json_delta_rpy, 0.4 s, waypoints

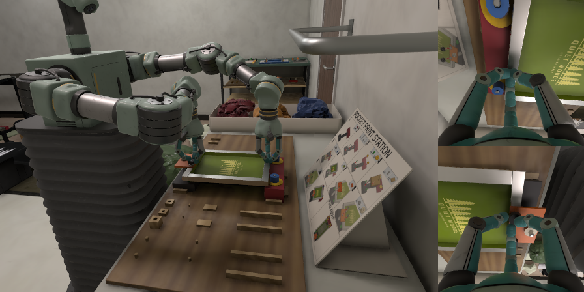R 370 -3 111, 0 1 -100, -89 46 0, 14, tips 0 -14 147, 8 11 139, -15 9 147. L 624 49 97, 0 0 -100, -81 -59 0, 0, tips 0 4 146, 5 -5 146, -5 -5 146. Base. Camera 661 -829 521, -21 90 -39, 98 21 -6

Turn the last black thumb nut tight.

{"right": {"position": {"x": -0.5, "y": -2.8, "z": -6.9}, "rotation": {"roll": -0.2, "pitch": 0.0, "yaw": -39.5}, "grip": 0.08, "thumb": {"thumb_x": 0.0, "thumb_y": 6.4, "thumb_z": -2.7}, "index": {"index_x": 9.1, "index_y": -1.6, "index_z": 5.2}, "middle": {"middle_x": 7.1, "middle_y": -4.9, "middle_z": -3.3}}, "left": {"position": {"x": 0.2, "y": -0.3, "z": -3.6}, "rotation": {"roll": 0.0, "pitch": 0.1, "yaw": -0.2}, "grip": 0.16, "thumb": {"thumb_x": 0.0, "thumb_y": -20.2, "thumb_z": -12.5}, "index": {"index_x": -24.0, "index_y": 15.2, "index_z": -19.0}, "middle": {"middle_x": 24.0, "middle_y": 15.2, "middle_z": -19.0}}, "base": {"forward": -0.2, "left": -0.8, "turn_left": 0.0}}
